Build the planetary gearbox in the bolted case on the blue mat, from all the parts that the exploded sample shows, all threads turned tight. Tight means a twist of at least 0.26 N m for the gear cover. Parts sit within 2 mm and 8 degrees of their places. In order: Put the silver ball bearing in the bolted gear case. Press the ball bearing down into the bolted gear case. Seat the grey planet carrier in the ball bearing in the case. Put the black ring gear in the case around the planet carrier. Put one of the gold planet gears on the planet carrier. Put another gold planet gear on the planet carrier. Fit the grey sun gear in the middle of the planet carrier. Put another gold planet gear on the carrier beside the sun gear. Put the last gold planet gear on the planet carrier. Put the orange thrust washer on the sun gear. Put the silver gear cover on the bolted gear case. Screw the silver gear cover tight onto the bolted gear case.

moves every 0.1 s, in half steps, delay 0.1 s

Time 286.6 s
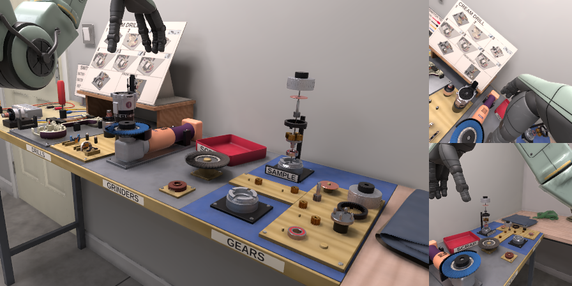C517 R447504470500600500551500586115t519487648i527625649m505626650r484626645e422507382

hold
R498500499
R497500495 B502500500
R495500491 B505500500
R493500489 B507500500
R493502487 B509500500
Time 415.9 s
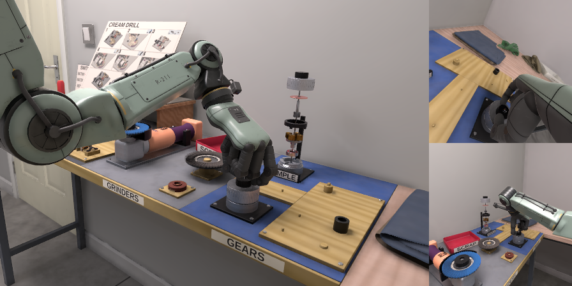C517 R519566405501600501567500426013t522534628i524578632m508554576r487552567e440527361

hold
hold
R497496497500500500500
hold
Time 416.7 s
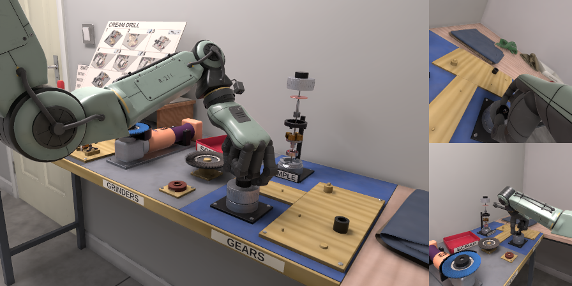C517 R519566406500600501566500425013t521534629i523578632m508554576r487552567e440527361

hold
hold
R500500500
hold
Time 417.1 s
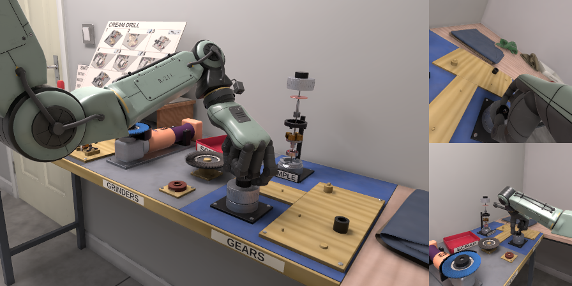C517 R519566406500600501566501425013t521534629i523578632m508554576r487552567e440527361

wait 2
Rt502515494i503484491
Rt501506498i501493497
Rt500499500i500501500
hold
Rt500498500
Ri500502500
Rt500497500i499503500
Rt500494500i499507499m500499503r500499503
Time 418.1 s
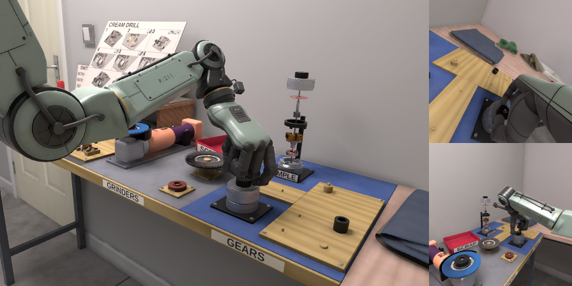C517 R519566406501600501566500425016t521532629i523580632m508554576r487552567e440527361

Rt501494500m500500507r500498506
Rt501496500m500500507r500499506
Rm500500507r500499507
Rm500499506r500499506
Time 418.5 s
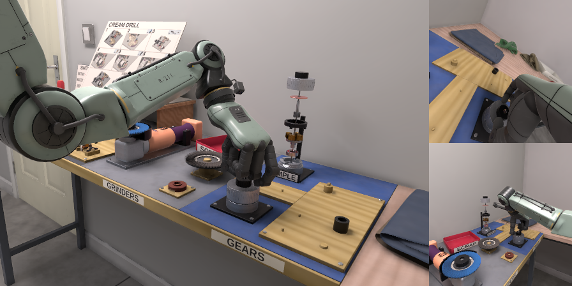C517 R519566406501600501566500425024t522526629i522586631m508553583r487550573e440527361

R498498499m500499506r500499506
R493484497500504500500r500499504
R488470493
R492458494499492502500
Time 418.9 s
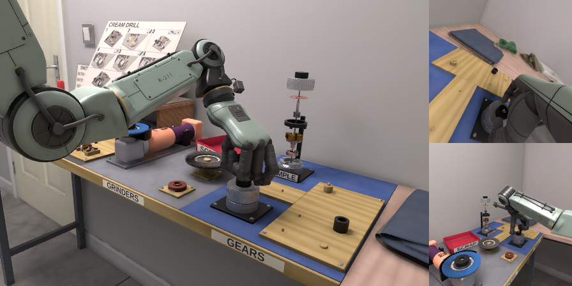C517 R518564405501600501565500424024t522526629i522586631m508552589r487549579e440527361

R497450497499478502500
R495448496498472499500
R491452492498470499500
R483456489499468502500
